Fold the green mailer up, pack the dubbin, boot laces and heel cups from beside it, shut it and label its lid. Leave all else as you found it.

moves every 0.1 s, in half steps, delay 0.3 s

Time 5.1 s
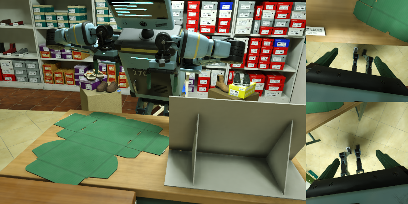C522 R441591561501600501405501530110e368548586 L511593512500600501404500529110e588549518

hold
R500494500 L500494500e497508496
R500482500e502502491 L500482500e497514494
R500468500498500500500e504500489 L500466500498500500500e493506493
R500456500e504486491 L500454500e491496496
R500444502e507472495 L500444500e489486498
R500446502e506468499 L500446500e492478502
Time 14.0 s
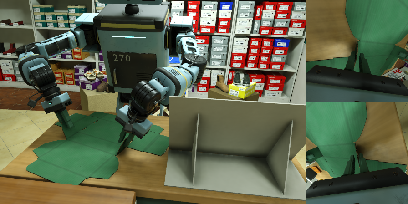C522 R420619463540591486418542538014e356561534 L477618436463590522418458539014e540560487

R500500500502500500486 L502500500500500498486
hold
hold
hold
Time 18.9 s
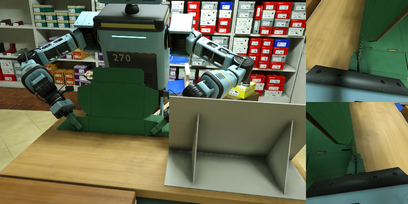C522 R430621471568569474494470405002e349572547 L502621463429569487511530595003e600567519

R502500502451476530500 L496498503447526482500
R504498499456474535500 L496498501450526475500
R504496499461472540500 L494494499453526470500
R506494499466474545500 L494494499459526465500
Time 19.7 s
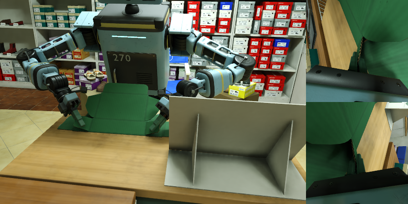C522 R431620472554570453550429451002e347571550 L501619465438570464558571539003e601566521

R513502506460488545504 L490502510451512467504
R511502502471492526504 L491502506466508482504
hold
R504506499492496500504 L496506499492504502504
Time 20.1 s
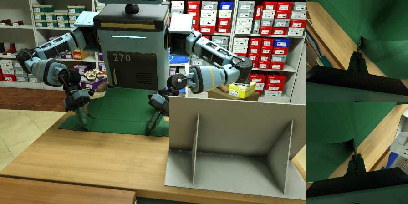C522 R433619472535574443579444475005e350570546 L500618466455574450582556510005e597568518

R502508500
hold
hold
hold
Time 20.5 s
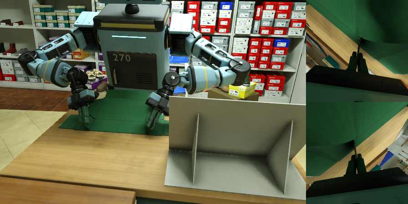C522 R434618473527572436586452483006e351572545 L499617466461571442587549501006e595571517

R497512496511506471500 L503512495517494523500
R493514495528514448500 L507514493541486545500
R493514493537516438500e478486525 L506514491549484553500
R494508491538516435500e481484518 L502510489551484553500
R495506493539522437500 L502506491553478551500e516480511
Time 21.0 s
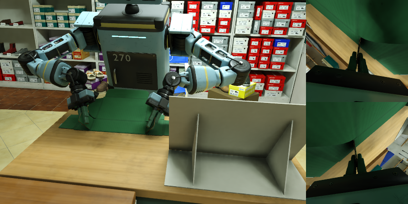C522 R433618473531573439582447478006e351572546 L500617466458572445584553507006e596570517

R493504497542528445504 L506504497554470544504
R494504499548532454504 L508504498558466534504
R494506499553534461500 L508506498562466526500
R494504499559532466504 L506504497565468518500
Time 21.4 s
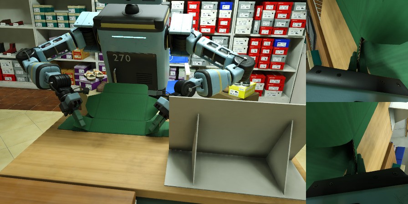C522 R431621471554569453546428448003e347570550 L501620464438569464555572543003e601566521

R494502499562530472500 L504504497565470512500
R495500497565528479500 L504502497569472507500
R497498496568528483500 L504500497570472503500
R498496502556542485500e505486483 L502496502559460501500
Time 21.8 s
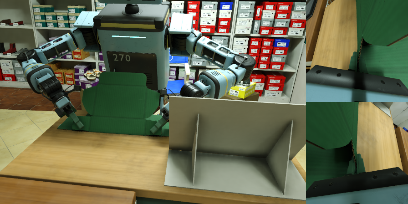C522 R431622471565568465509448415002e348572550 L502621464430568477523552582003e601566521

R500498508541556490500 L502498508543446500500
R502500512526556495500 L499500515526442499500
R504500511512552500500 L496500513512448498500
R506502511506550501500e492512520 L494500511506452497500e507516517
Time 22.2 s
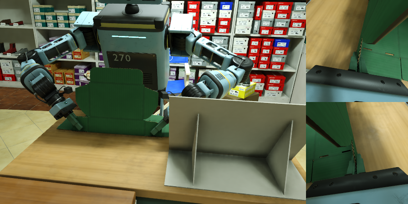C522 R431622470567572481480492402002e351570544 L502621463431572493498508600003e598566517

R510502510505550503500e505542524 L494500509504450497500e500542522
R510502510503552504500e517564523 L492500512502446498500e490560522
R512500508501556504500e530572519 L490500510499444496500e477570519
R513502506501562504500e543570502 L487502509499438496500e458576506
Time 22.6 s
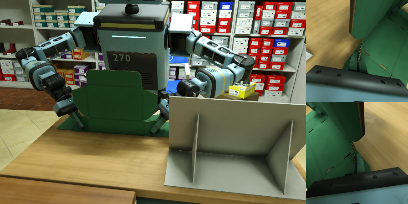C522 R432621473557574464443505418002e348569548 L501621466438574475458496591003e600567520

R515502503501568504500 L487500507499432496500
R519502502501572504500 L485500505499428496500
R518500500501574506500 L482500503499426496500
R519502502501576506500 L481502506499424496500e386562471
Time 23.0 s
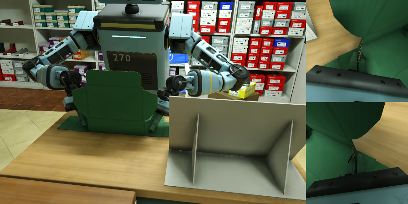C522 R434621475535576445413504451002e354584552 L499620469456576451423497564003e595581524

R515502505501558504527 L485502507500442498527
R498504502502492500500 L502502502502508500500e505512517
R484504501503430495500 L516504501503570504500e593490559
R478500500501412494500 L520500498503590506500e616464559
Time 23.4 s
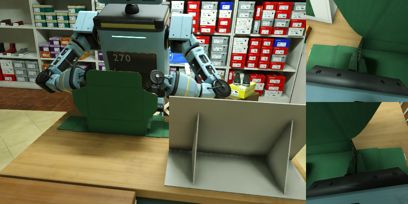C522 R438621476497576435400500506002e373596544 L495620470492576436401500512003e574597518

R481500498503416493500 L517500493503584506500
R480498494503426493500 L516498489503574506500
R484490499501454496500e458452512 L513492495501546506500
R486478513e473468509 L516478509
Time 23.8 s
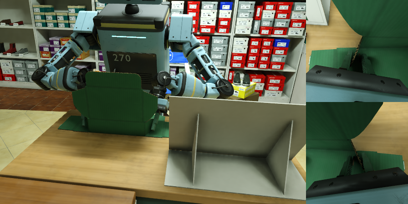C522 R436621476518577438403502475029e361590549 L498621470472577443409498542030e584595526

R475450538 L534450530
R462424554500496502520 L550426545501504496520
R472440552506472519500 L539442545502528477500
R488472541512448538500 L521470537502552461500
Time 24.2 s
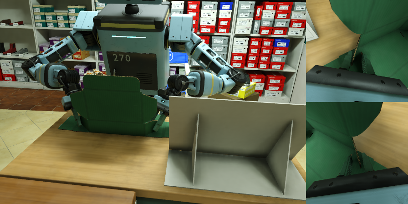C522 R432619476540576449418505443029e351580553 L501618469451576457429494571030e597584528

R494486532515438546500 L514486530505562452500
R494486532516436548500 L514488530504564450500
R492484534516436548500 L515484534504564450500
R490484533515440546500 L516484529503560453500
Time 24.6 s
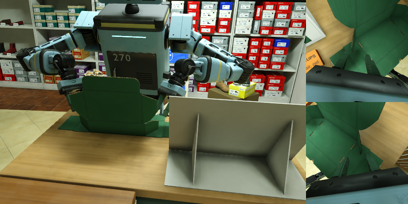C522 R426607487537583459431496428049e344569554 L509606479456583467444504583050e603572528

R494490520510462529500 L509490517502538469500
hold
hold
R500500502500500500500
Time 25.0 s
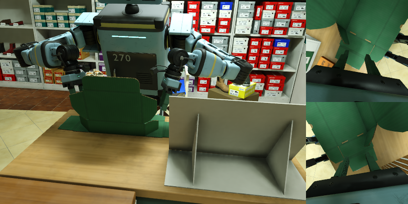C522 R424604494519597482474487404049e349562543 L512603485477596486491513599050e596569516

B499500501
L500500500 B490500505
B476501513
R501496506 B462502520
